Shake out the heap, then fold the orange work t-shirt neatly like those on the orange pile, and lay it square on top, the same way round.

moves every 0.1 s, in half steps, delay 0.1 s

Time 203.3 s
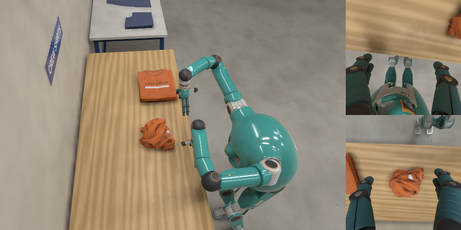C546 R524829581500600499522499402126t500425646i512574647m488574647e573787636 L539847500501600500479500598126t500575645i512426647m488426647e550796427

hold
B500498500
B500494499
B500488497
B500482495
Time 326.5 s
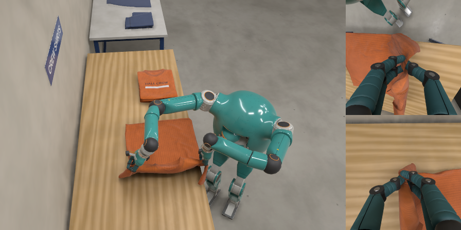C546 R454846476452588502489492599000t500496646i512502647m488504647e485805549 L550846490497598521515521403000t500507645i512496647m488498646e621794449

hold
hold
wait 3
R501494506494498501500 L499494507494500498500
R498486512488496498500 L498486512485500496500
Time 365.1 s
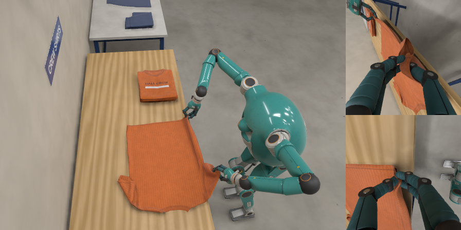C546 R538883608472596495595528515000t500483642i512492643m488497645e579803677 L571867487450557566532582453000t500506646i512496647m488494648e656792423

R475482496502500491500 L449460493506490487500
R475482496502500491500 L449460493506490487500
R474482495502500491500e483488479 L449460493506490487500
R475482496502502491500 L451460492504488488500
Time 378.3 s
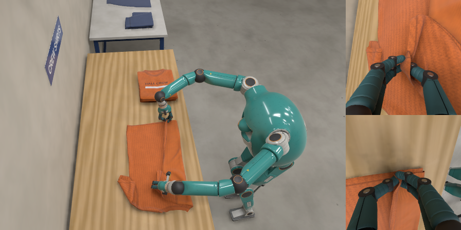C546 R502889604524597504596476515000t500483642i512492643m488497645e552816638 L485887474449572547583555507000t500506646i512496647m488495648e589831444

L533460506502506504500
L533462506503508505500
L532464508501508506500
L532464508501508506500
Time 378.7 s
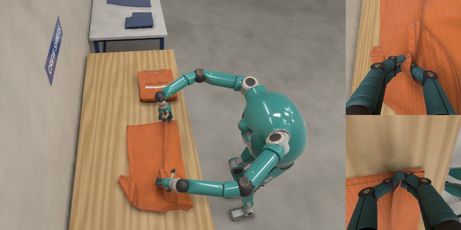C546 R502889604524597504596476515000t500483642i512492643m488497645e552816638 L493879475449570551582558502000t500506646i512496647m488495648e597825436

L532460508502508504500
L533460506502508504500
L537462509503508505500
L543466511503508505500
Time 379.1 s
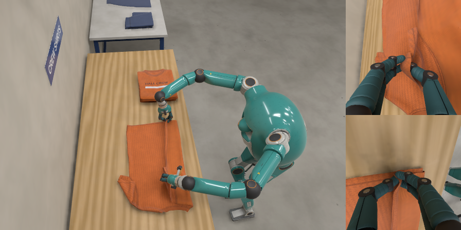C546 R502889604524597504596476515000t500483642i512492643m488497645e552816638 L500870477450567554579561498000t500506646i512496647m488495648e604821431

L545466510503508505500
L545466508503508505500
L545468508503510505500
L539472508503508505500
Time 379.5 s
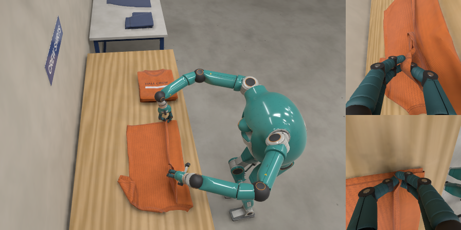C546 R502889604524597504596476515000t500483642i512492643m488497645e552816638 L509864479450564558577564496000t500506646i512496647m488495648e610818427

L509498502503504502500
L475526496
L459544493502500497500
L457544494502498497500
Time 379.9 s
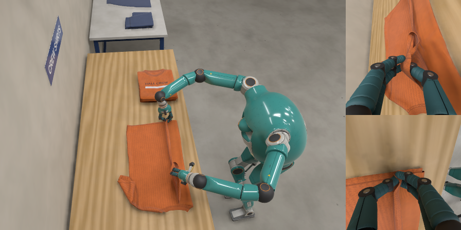C546 R502889604524597504596476515000t500483642i512492643m488497645e552816638 L511863479450562561575566494000t500506646i512496647m488495648e612819426

R500500500 L458542492
L459542493501498498500
L465542493500498497500
L471544495
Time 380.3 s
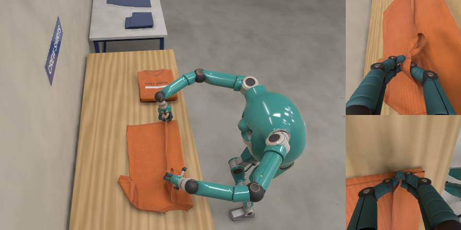C546 R502889604524597504596476515000t500483642i512492643m488497645e552816638 L502872478451562562576564496000t500506646i512496647m488495648e604826431

L475542496497500498500
L477542497
L475542496496500499500
L477542497
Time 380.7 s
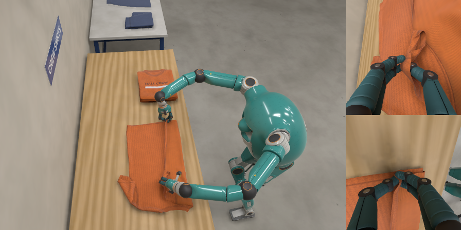C546 R502889604524597504596476515000t500483642i512492643m488497645e552816638 L496882477452563561578563495000t500506646i512496647m488495648e597831436

L486524499498498499500
L496508499
hold
hold
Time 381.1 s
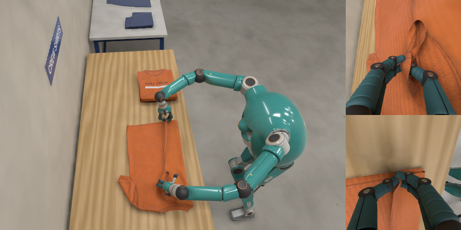C546 R502889604524597504596476515000t500483642i512492643m488497645e552816638 L493887476452565560578562495000t500506646i512496647m488495648e594834440

hold
Rt500518492i500490493m500484490 Lt500473483i500521488m500523487
Rt500509497i500504499m500499497 Lt500487491i500508494m500510493
Rt500499502i500521503m500517501 Lt500506498i500492499m500493498
Rt500493503i500527504m500524502 Lt500514500i500485500m500487499
Rt500491504i500528504m500524502 Lt500516501i500484501m500486500
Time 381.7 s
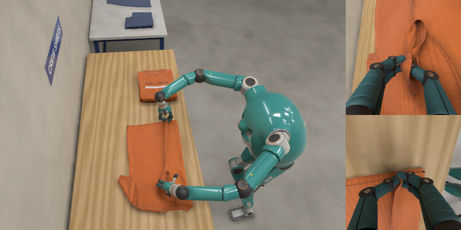C546 R502889604524597504596476515000t500485642i512497643m488501645e552816638 L493887476452565559578562495000t500506645i512495646m488493647e594834440

Rt500493502i500517502m500515501
Rt500498501i500507501m500505500 Lt500504500i500496500m500496500
Ri500501500
hold
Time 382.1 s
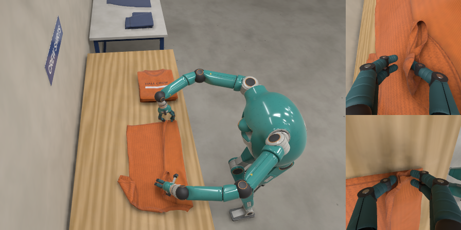C546 R502889604524597504596476515029t500477646i512523647m488523647e552816638 L493887476452565559578562495023t500520645i512480647m488481646e594834440

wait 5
R496496499499500502500t500499500m500501500 L487498494499498502500t500501500i500499500m500499500
R490490500498500506500 L473494489497498500500
R486488499498502509500 L467494490496496499500
R486488499498502509500 L469494491496496499500
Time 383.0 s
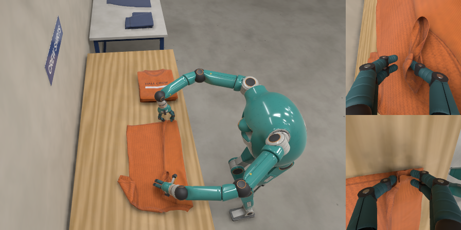C546 R501888604522597503596478515030t500476646i512523647m488523647e552816638 L490887475451565558578563495024t500521645i512480647m488480647e592834442

R486488499499500507500 L467494490497496500500
R487486500499500507500t500497500i500504500m500503500 L469490488496496502500t500505500i500496500m500495500
R488474498498500509500t500490500i500510500m500510500 L482476488488504506500t500508500i500492500m500492500
R488458498497500510500i500510500m500509500 L494456488483514509500i500493500
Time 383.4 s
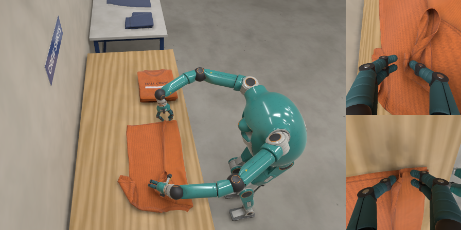C546 R498885603516599502597483515031t500475646i512523647m488524647e552814639 L483885473450567555578562496026t500522645i512479647m488479647e586833448

R490448497497500510500 L500448487479518511500
R489448494498500509500 L499448489479518511500
R488450496500500510500 L500450487479518511500
R488450496498500512500e507468508 L500448487479518511500
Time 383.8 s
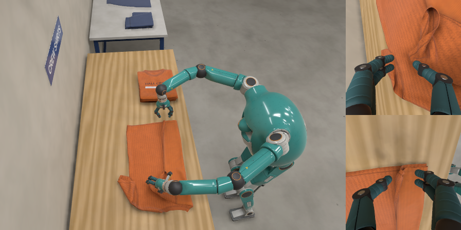C546 R496875603509600501598491515049t500466646i512533647m488532647e553809642 L482875470451570551571566477040t500529645i512472647m488472647e585827447

R490448497497500510500e507470508 L500448487479518511500
R490452497498500509500e508476506 L499450489480516509500
R494472498e506484502 L501472493488510506500
R497490500500500503500 L500490497
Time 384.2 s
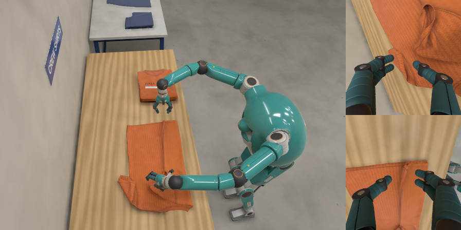C546 R493864602501600500599499515050t500466646i512533647m488533647e555803643 L482865467451574546561567458040t500529645i512472647m488472647e585820447

hold
L499500502500500500500
hold
R500500500 L500500500
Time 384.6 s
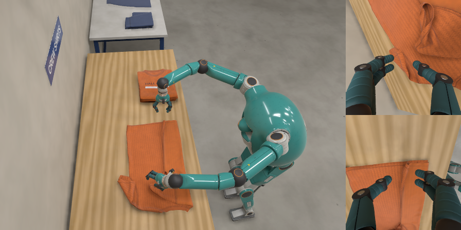C546 R493863602500600500599500515050t500466646i512533647m488533647e555802643 L482863467451574546560567456040t500529645i512472647m488472647e585819447

L503500500499502502500
L504500501496508502500
R500500497 L507500501493514502500
L509498502493518502500
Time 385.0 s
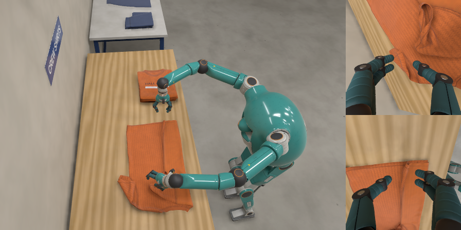C546 R493863602500600500599500515050t500466646i512533647m488533647e555802643 L483863467452575546557566452040t500529645i512472647m488472647e585819447

R500500497 L510498503492520501500
R502500497 L512498504490522503500
L512498504489522504500
R501500498 L512498504489524504500
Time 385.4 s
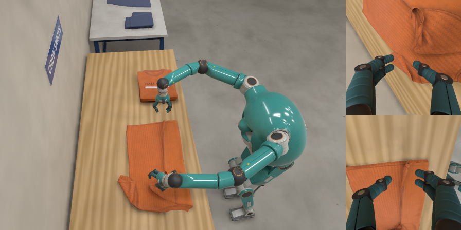C546 R493863601500600500599500515050t500466646i512533647m488533647e555802643 L485863468458577548548564440040t500529645i512472647m488472647e584819448

R500500497499500502500 L513496506488526503500
R501500496 L515498504488526503500
L516498502488526503500
R501500496 L516498505488528503500
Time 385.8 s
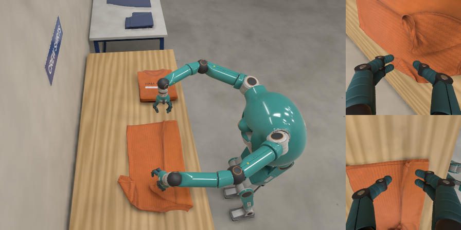C546 R493863601499600499599501515050t500466646i512533647m488533647e555802643 L488863469464580548535560428040t500529645i512472647m488472647e584818449

L516496505486530504500
R501500496 L516496505486530504500
R501500496502500501500 L516498505486532504500
R501500496 L518498506486532504500
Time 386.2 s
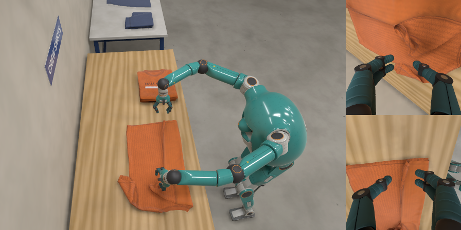C546 R493863600499600499599501515050t500466646i512533647m488533647e555802643 L492862469471583548516553417040t500529645i512472647m488472647e583816450

R501502496 L518498506485532503500
R501500496499500502500 L519496505483532505500
R502500497 L518496506485534506500
R501500498 L519496505485534503500
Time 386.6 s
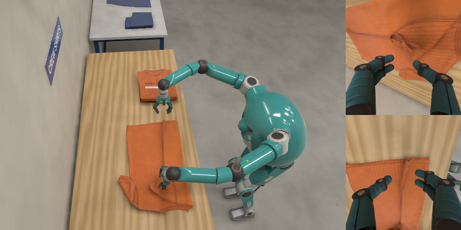C546 R493863599498600500599502515050t500466646i512533647m488533647e555801643 L496861471479587544493544410040t500529645i512472647m488472647e582814451

R501500496 L519496508485534503500
R501500496 L518498509483534505500
R501500496 L519498505483534505500
R501500496500500503500 L519496505486534504500
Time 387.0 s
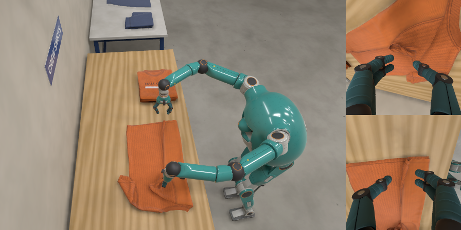C546 R493863598498600499599502515050t500466646i512533647m488533647e555801643 L500861472487592538469532411040t500529645i512472647m488472647e583813450

R501500496 L519496505486534504500
R501500496 L519498508483534505500
R501500496 L519496508483532505500
R501500496 L518496506486532504500
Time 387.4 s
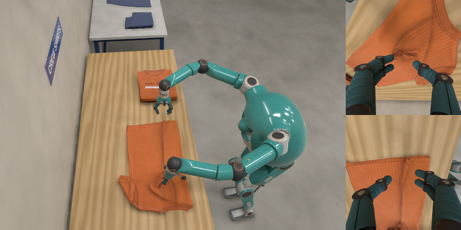C546 R494863597497600500599503515050t500466646i512533647m488533647e555801643 L505860473492595530445521419040t500529645i512472647m488472647e584811449

R502500497 L518496506486532504500
R502500497 L518498506486532504500
R501500496499500502500 L518498506485532503500
L518498506486530504500
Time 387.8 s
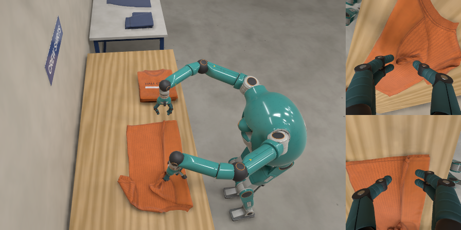C546 R494863597497600500599503515050t500466646i512533647m488533647e555801643 L508860474494597522427511433040t500529645i512472647m488472647e585809448

R500500497 L518498506486528504500
R501500496 L516498505486528504500
L515496507488528503500
R501500498 L515496504489526504500
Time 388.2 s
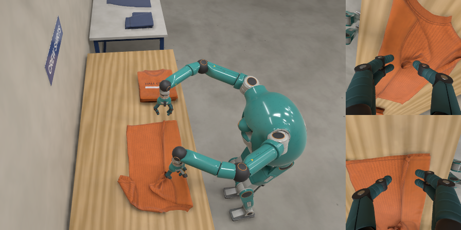C546 R494863596496600499599504515050t500466646i512533647m488533647e555801643 L512859475495599512413502450040t500529645i512472647m488472647e587807446

R501500498 L515498504489524504500
R501500496500500503500 L515500504489524504500
R501500496 L513498506490522503500
L512498504490520503500
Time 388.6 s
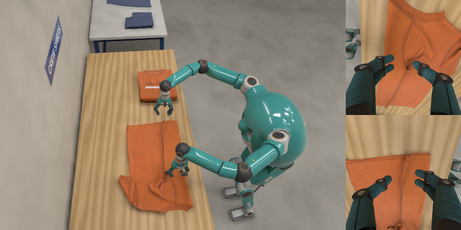C546 R494863595496600499599504515050t500466646i512533647m488533647e555801643 L516859476493600505406495467040t500529645i512472647m488472647e588806444

R500500500 L510498503490518503500
R500500497 L510500503492518501500
L508500503494514501500
L503500502
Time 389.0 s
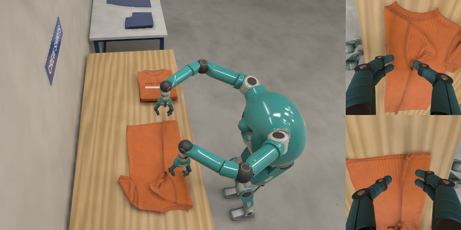C546 R494863595495600499599505515050t500466646i512533647m488533647e555801643 L518858476492600499402492482040t500529645i512472647m488472647e590805443

hold
L500500500500500500500
hold
B502500500
B510499500
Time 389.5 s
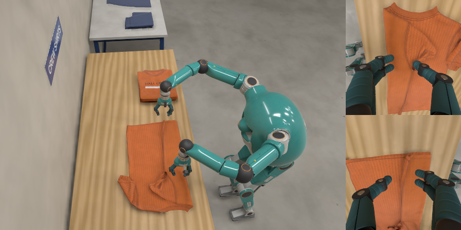C546 R494863594495600499599505515050t500466646i512533647m488533647e555801643 L518858477491600499402491485040t500529645i512472647m488472647e590805443

L500500500 B522497501
B535496501
B547495501
B555494501
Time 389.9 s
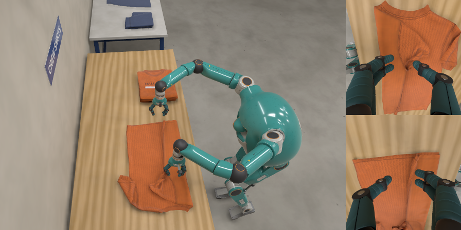C546 R484863594495600499599505515050t500466646i512533647m488533647e546801642 L508858476491600499402491484040t500529645i512472647m488472647e582805443

L496502499 B561493501
B563492501
B562492501
B559493501
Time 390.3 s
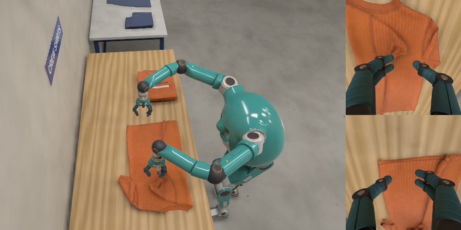C546 R457863592495600499599505516050t500466646i512533647m488533647e521801641 L481858475491600499402491484040t500529645i512472647m488472647e556805441

B553494501
B544495501
B532496500
B520498500
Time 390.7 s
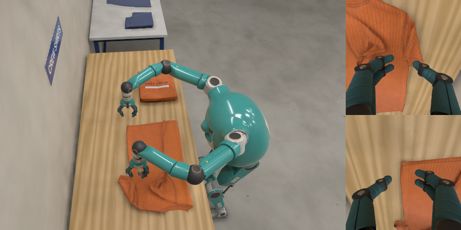C546 R433864591496600499599505516050t500466646i512533647m488533647e494801639 L458859473492600499402492484040t500529645i512472647m488472647e530805440

hold
hold
hold
hold
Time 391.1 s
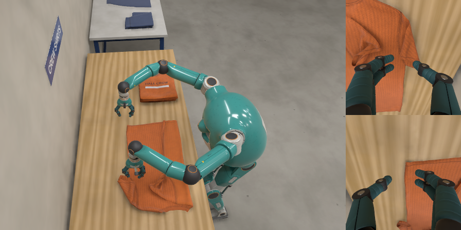C546 R432863590495600499599505516050t500466646i512533647m488533647e492801639 L457858473491600499402491484040t500529645i512472647m488472647e528805440

hold
hold
hold
R500502500t500502500i500499500m500499500 L502504501i500501500m500501500
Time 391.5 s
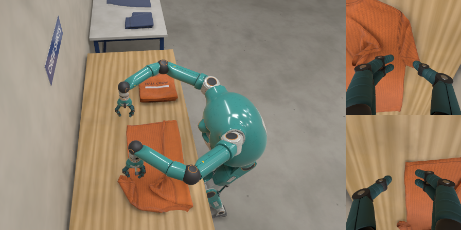C546 R432863591495600499599505516050t500466646i512533647m488533647e492801639 L457858473491600499402491484040t500529645i512472647m488472647e528805440

R501522498500500497500t500506500i500495500m500495500 L497524508t500498500i500502500m500502500
R501542498501500496500 L493548515t500493499i500506499m500505499
R501552498502500494500t500502500i500498500m500499500 L491560518t500498500i500502500m500502500
R501550496502500494500t500507498i500495499m500495499 L491558518501500498500t500493499i500506499m500506499
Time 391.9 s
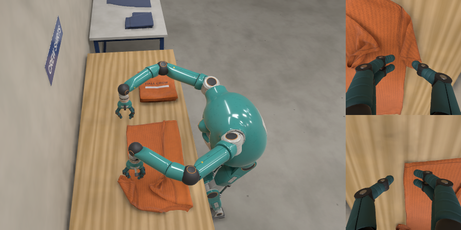C546 R432869590497600499599503516041t500471646i512529647m488529647e491803639 L456865475492600499402491484034t500526645i512475646m488475646e527807441

R502552497501500493500t500501500i500498500m500498500 L491558518t500502500i500498500m500499500
R502550497499500494500 L491558518
R501552498501500496500t500498500 L492558519498502499500t500504501
R501548496502500494500 L492554517
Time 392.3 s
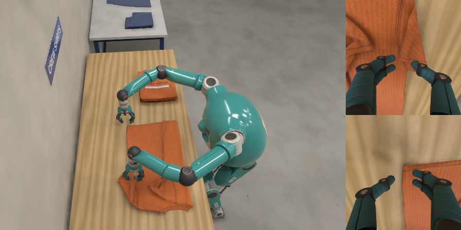C546 R432880590502600500599498516037t500473646i512527647m488527647e489809636 L454878479493600499402492484034t500526645i512475646m488475646e524814443

R501538498 L494542511
R500524500 L498528503
R499518502 L502520501
R500518500 L501518498
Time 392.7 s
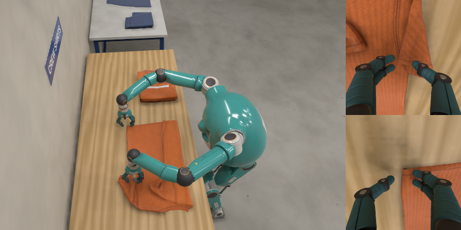C546 R432888589505600501599495516038t500472645i512527647m488527647e488814633 L453886481493600499401493485036t500527646i512474646m488474646e522819446

R500520500 L500518500
R500518500 L500518500
R500512500 L500512500
hold
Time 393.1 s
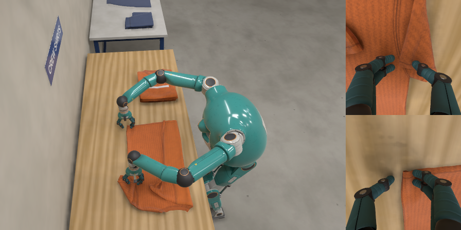C546 R432891589505600501599495516038t500472645i512527647m488527647e488816633 L453890481493600499401493485036t500527646i512474646m488474646e522820446

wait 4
L502500501
hold
hold
hold
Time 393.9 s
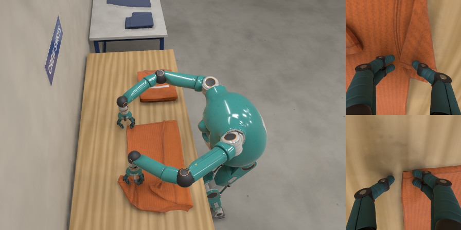C546 R432892589505600501599495516038t500472645i512527647m488527647e488816633 L454890481493600499401493485036t500527646i512474646m488474646e522820446

R501500498t500504500i500494500m500495500 L498500499t500495500i500504500m500504500
R503500500 L498500496
Rt500504500i500494500m500495500 L497502495501500498500t500495500i500504501
R502502501t500504500i500494500m500495500 Lt500495500i500504500m500504500
R503502500t500504500i500494500m500495500 L498502499t500495500i500505500m500504500
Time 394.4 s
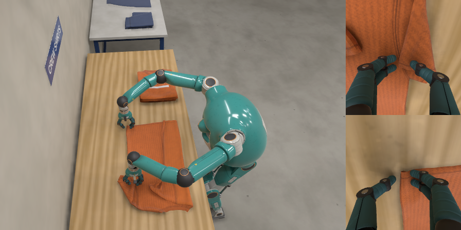C546 R433891589504600501599496516029t500476645i512521647m488523647e488816633 L453890480494600499401493484028t500522646i512478647m488478646e522821446

R504502501t500504500i500494500m500495500 Lt500495500i500505500
Rt500504500i500494500m500495500 Lt500495500i500505500m500504501
R502502501t500504500i500494500m500495500 Lt500495500i500505500m500504501
R502502501t500504501i500494500m500495500 Lt500495500i500505500m500504500
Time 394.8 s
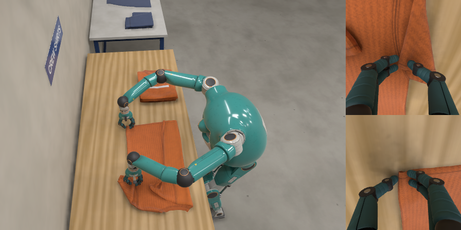C546 R434892589504600501599495516018t500481645i512515647m488518647e488816634 L453890480494600499401494485017t500516646i512483647m488482647e522821446

R504502501t500504500i500494499m500495500 Lt500495500i500505500m500506500
Rt500505500i500494499m500495500 Lt500495500i500505500m500506500
R502504501t500506500i500494500m500495500 Lt500495500i500505500m500505500
Ri500495500m500495500 Lt500495500i500505500m500506500
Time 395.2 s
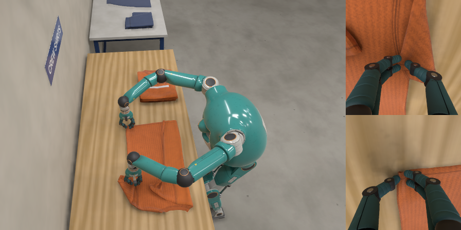C546 R434892590505600501599495516006t500486646i512508647m488512647e489816635 L453890480494600499401493485003t500510646i512489647m488489647e522821446

Rt500505500i500495500m500495500 Lt500495500i500505500m500506500
Rt500506500i500494500m500495500 Lt500495500i500505500m500506500
Rt500506500m500494500 Lt500495500i500506500m500506500
Rt500507499m500494499 Lt500496500i500506500m500506500
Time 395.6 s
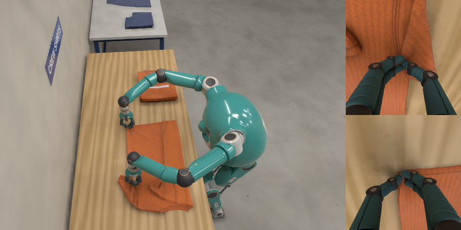C546 R435891590505600501599495516000t500490646i512504648m488510647e489816635 L453890480494600499401493485000t500505646i512494647m488494647e522821446

Rt500502499m500493499 Lt500494498i500505498m500505498
Rt500505498i500496498m500497499 Lt500482491i500514493m500514493
Rt500515493i500487494m500489495 Lt500473482i500521487m500522487
Rt500525486i500480489m500482490 Lt500471480i500522487m500524486
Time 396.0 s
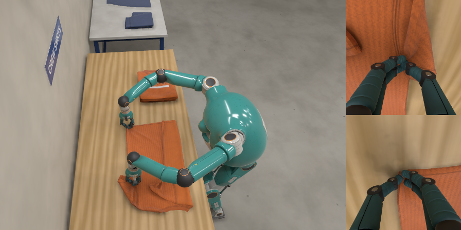C546 R434891590504600501599496516000t500491647i512503648m488507647e489816635 L453890480494600499401493485000t500500645i512499646m488497647e522821446

Rt500531480i500474485m500477487
R500502500 L498494499t500476483
R503496500500500503500i500476486 L498478496500504500500t500478484
R504490501499500504500 L496462492500506500500
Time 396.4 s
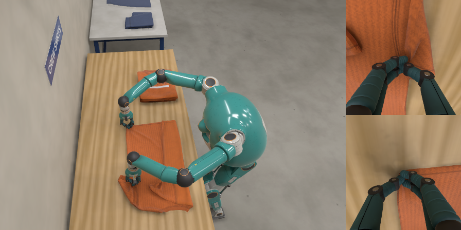C546 R435891590504600501599496515000t500494645i512501647m488504645e489815635 L453888480494600499401494486000t500497643i512502644m488501645e522820446

R503488502499500504500 L497458490499508502500m500519489
R502488501499500504500 L497458490499508502500
R503488500499500504500 L497460490500508500500
R503488500 L498466493500506500500t500508502i500494502m500495501
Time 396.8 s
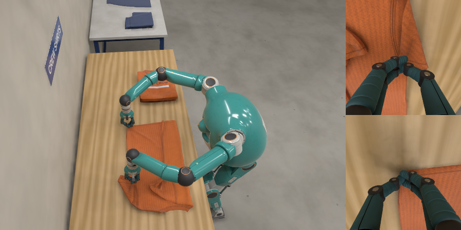C546 R435889590501600500599499516000t500495645i512501647m488504645e490814637 L452880478493600499401493491000t500497643i512502644m488501645e523817445

L498482496
Lt500507502i500495502
Lt500500499i500501500m500501499
L500500500t500497498i500503499m500503498
Lt500500499i500500499m500501500
